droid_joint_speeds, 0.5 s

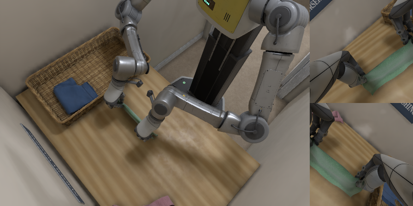R joints 38 22 -58 97 23 -82 56, 601 -29 100, -20 -4 -98, 96 19 -21, 1, tips 16 37 135, 28 52 135, 6 56 137, -12 52 131. L joints 31 36 -54 109 23 -84 67, 577 158 100, -21 -1 -98, -98 -6 21, 0, tips 17 -40 135, 20 -56 136, 6 -55 136, -11 -52 132. Torso joints 872. Base. Camera 809 440 1089, -31 -34 -89, -80 60 6

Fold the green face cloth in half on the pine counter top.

[0.07, -0.07, 0.00, -0.28, 0.04, 0.16, -0.08, 1.00, 0.000, 0.000, 0.000, 0.000, 0.000, 0.000, 0.000, 0.000, 0.000, 0.000, 0.000, 0.000, 0.06, -0.05, 0.00, -0.24, 0.03, 0.15, -0.08, 1.00, 0.000, 0.000, 0.000, 0.000, 0.000, 0.000, 0.000, 0.000, 0.000, 0.000, 0.000, 0.000, 0.000, 0.000, 0.000, 0.000]
